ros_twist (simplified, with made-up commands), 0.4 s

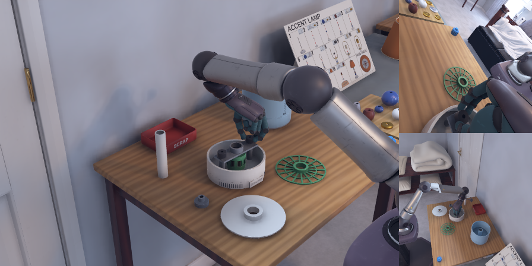R 549 10 99, 0 0 -100, -83 -56 0, 17, tips 15 31 124, 24 61 126, 6 63 125, -10 40 63, -21 39 57. Base. Camera -273 967 867, 63 -59 -52, -69 -72 -2

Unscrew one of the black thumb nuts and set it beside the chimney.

twist: {linear: {x: 0.001, y: 0.002, z: 0.000}, angular: {x: 0.00, y: 0.00, z: 1.78}}
gripper: {position: 0.002}
thumb: {thumb_x: 0.000, thumb_y: 0.005, thumb_z: -0.001}
index: {index_x: 0.000, index_y: 0.000, index_z: 0.000}
middle: {middle_x: 0.000, middle_y: 0.000, middle_z: 0.000}
ring: {ring_x: 0.000, ring_y: 0.000, ring_z: -0.007}
little: {little_x: -0.001, little_y: 0.000, little_z: -0.004}
cmd_vel: {linear: {x: 0.000, y: 0.000}, angular: {z: 0.000}}
